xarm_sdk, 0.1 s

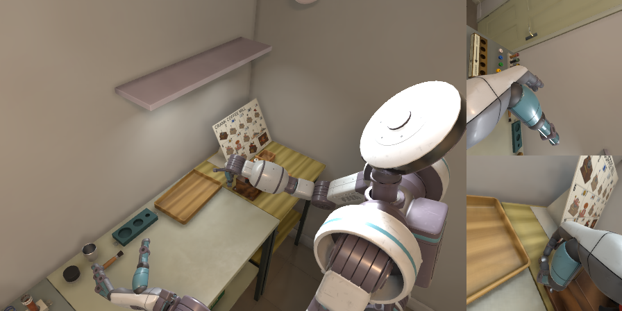R 779 -240 811, 0 0 -100, 64 -77 0, 8, tips 24 36 133, 27 75 136, 9 55 82. L 540 543 1251, 88 -47 11, -47 -80 36, 119, tips 21 14 152, 30 -130 154, 6 -130 154. Base. Camera 38 754 2001, 46 -63 -63, -79 -62 4
right.set_servo_cartesian([778.9, -240.1, 811.0, -179.9, -0.1, 39.6])
right.set_gripper_position(58)
right.move_thumb(24.2, 36.2, 133.5)
right.move_index(26.9, 74.7, 135.6)
right.move_middle(8.8, 54.8, 81.7)
left.set_servo_cartesian([540.3, 542.7, 1251.5, 73.1, -68.1, 77.6])
left.set_gripper_position(850)
left.move_thumb(21.4, 13.5, 151.9)
left.move_index(29.9, -129.6, 153.6)
left.move_middle(5.8, -130.1, 154.5)
base.move(0.0, 0.0, 0.0)

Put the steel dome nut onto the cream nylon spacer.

right.set_servo_cartesian([778.1, -240.8, 834.0, -180.9, -1.3, 40.6])
right.set_gripper_position(0)
right.move_thumb(25.2, 42.3, 131.2)
right.move_index(27.7, 69.8, 132.7)
right.move_middle(8.8, 54.7, 79.2)
left.set_servo_cartesian([539.9, 542.8, 1251.6, 73.1, -68.1, 77.7])
base.move(0.0, -0.1, 0.0)
